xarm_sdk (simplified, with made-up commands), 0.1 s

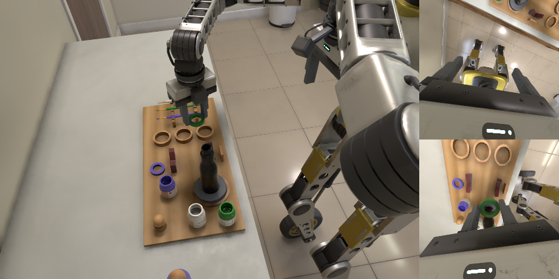R 429 -181 199, 0 0 -100, -97 -24 0, 43. L 214 28 371, 0 0 -100, 0 -100 0, 110. Base. Camera 535 413 763, -16 -66 -74, -96 29 -5
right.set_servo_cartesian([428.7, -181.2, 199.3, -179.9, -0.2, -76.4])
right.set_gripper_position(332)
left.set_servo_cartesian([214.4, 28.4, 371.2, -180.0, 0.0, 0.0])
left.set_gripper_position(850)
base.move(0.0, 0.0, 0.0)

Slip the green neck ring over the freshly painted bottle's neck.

right.set_servo_cartesian([431.5, -129.9, 217.3, -180.0, 0.3, -72.4])
right.set_gripper_position(254)
left.set_servo_cartesian([214.5, 28.7, 371.1, -180.0, 0.0, 0.0])
base.move(0.1, -0.1, 0.0)
